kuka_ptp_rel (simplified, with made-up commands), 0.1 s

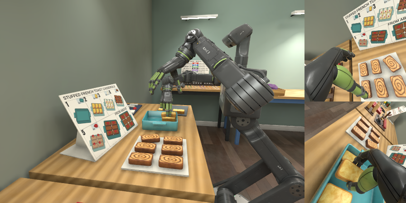R joints 89 26 -91 99 109 -57 -34, 406 33 938, 0 0 -100, -18 98 0, 45, tips 15 15 125, 23 76 125, 6 75 125, -10 41 63, -22 39 58. L joints 108 82 -64 128 83 -109 63, 352 371 1139, 1 0 -100, -91 -42 -1, 96, tips 15 12 123, 21 -106 124, 4 -106 125, -13 -107 122, -28 -104 102. Torso joints 388. Base. Camera 209 1006 1247, 29 -93 -23, -95 -30 0

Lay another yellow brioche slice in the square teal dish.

R: PTP_REL {A1 -0.92, A2 -0.14, A3 -1.44, A4 -0.32, A5 -0.65, A6 1.58, A7 -0.78}
R: GRIP(42.6)
L: PTP_REL {A1 -0.06, A2 0.08, A3 -0.03, A4 0.06, A5 -0.03, A6 0.09, A7 0.00}
